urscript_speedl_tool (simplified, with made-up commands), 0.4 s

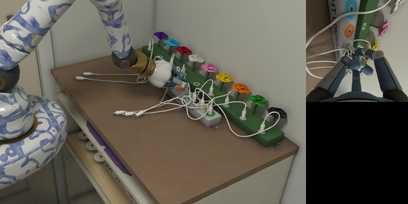R 128 663 1114, 78 55 29, 58 -82 -2, 12, tips 0 28 102, 7 0 142, -7 0 142. Base. Camera 1585, 2 55 83, 100 -4 0

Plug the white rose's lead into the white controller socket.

speedl(in_tool([0.003, -0.003, 0.008, 0.00, 0.00, 0.00]), a=5)
rq_move(217)
set_thumb([0.000, 0.000, 0.000])
set_index([-0.002, 0.003, 0.000])
set_middle([0.003, 0.003, -0.001])
set_base([0.000, 0.000, 0.000])
